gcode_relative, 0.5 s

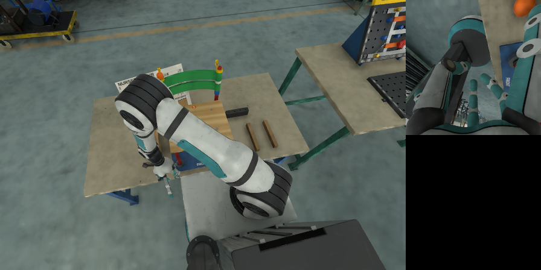R 272 287 103, -30 -22 -93, 32 -94 11, 30, tips 0 -23 147, 113 -37 129, 13 19 147, -13 18 146, -113 -37 129. Base. Head -12 62. Camera 5 176 1031, 46 -10 -88, -21 -98 0

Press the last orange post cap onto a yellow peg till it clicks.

G91 G1 X4.2 Y0.1 Z-20.5 A0.0 B0.0 C0.5 S30.0
